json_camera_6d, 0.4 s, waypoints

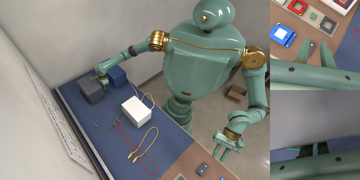R -267 -15 1218, -7 70 71, -64 -58 50, 11. L 405 328 699, -31 92 25, -86 -38 34, 24. Base. Camera 1778, -3 -63 -77
{"right": {"position": [-0.267, -0.015, 1.218], "rotation": [-0.765, 0.419, -0.488, -0.639, -0.583, 0.501], "gripper": 0.011}, "left": {"position": [0.405, 0.328, 0.699], "rotation": [-0.412, 0.109, -0.905, -0.858, -0.382, 0.345], "gripper": 0.024}, "base": [0.000, 0.000, 0.000]}

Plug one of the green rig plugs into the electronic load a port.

{"right": {"position": [-0.273, -0.012, 1.213], "rotation": [-0.771, 0.468, -0.432, -0.636, -0.585, 0.502], "gripper": 0.001}, "left": {"position": [0.405, 0.329, 0.699], "rotation": [-0.412, 0.109, -0.905, -0.858, -0.382, 0.345], "gripper": 0.024}, "base": [0.000, 0.000, 0.000]}
